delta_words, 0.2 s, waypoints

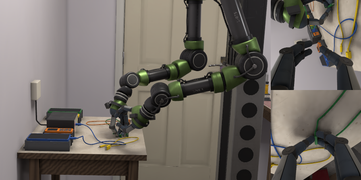R -57 510 1777, 3 100 4, 63 -5 77, 3, tips 0 -11 145, 12 9 147, -12 10 146. L -51 415 1639, -69 30 66, 2 92 -40, 17, tips 0 17 145, 12 -17 147, -12 -16 147. Base. Camera 1347, 1 17 98, 100 -3 0

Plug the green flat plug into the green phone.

R right 1 down 1 away 1 tipaway 0 close 3t500508497i500493497m500492497 L right 0 open 1t500501501i500500500m500500500 B500500500
